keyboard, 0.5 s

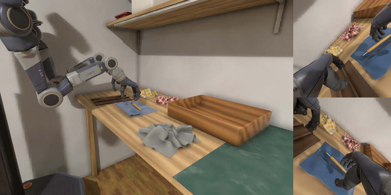R -98 248 866, 0 100 0, 81 0 58, 49, tips 15 15 124, 21 79 125, 4 79 126, -13 80 122, -28 82 109. L -182 228 1036, 0 100 0, -93 1 -37, 39, tips 15 -20 124, 24 -74 126, 6 -75 125, -10 -40 66, -21 -39 59. Base. Camera 1070, 0 27 96, 100 -1 0

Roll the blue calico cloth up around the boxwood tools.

R> d61 r9 s55 q10 L> d29 f8 s37 k1 q2 z2
